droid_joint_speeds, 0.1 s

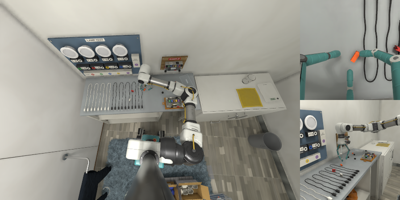R joints 78 10 -82 93 75 -95 16, 584 99 64, -1 0 -100, 43 90 0, 50, tips 0 -32 199, 27 16 200, -27 16 200. Torso joints 339. Base. Camera 109 10 1041, 34 3 -94, 10 -99 0

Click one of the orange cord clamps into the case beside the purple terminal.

[-0.01, 0.00, -0.01, 0.01, -0.01, 0.01, 0.01, 0.72, 0.000, 0.000, 0.000, 0.000, 0.000, 0.000, 0.000, 0.000, 0.000, 0.000, 0.000, 0.000, 0.00]
